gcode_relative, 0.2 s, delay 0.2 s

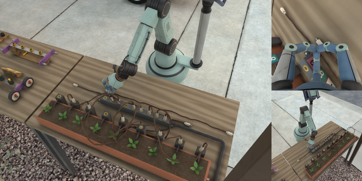R 393 -207 886, 10 -57 -82, -15 80 -58, 1, tips 0 -9 133, 7 4 133, -7 4 133. Base. Camera 1097 352 1908, -57 -30 -77, -43 90 -3

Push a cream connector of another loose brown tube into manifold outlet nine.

G91 G1 X0.0 Y0.0 Z0.0 A0.0 B0.0 C0.0 S22.1
